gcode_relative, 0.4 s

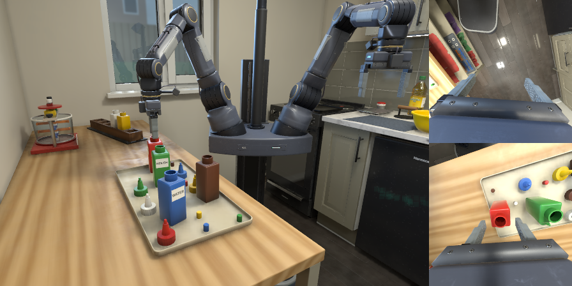R 328 -425 152, 0 0 -100, 94 33 0, 66. L 431 309 305, 0 0 -100, 0 100 0, 110. Base. Camera 1247 -202 395, -96 0 -29, 0 100 0

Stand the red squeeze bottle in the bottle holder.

T1 G91 G1 X-1.8 Y0.4 Z-42.8 A0.1 B-0.3 C0.7 S65.7
T2 G91 G1 X0.0 Y-0.4 Z0.1
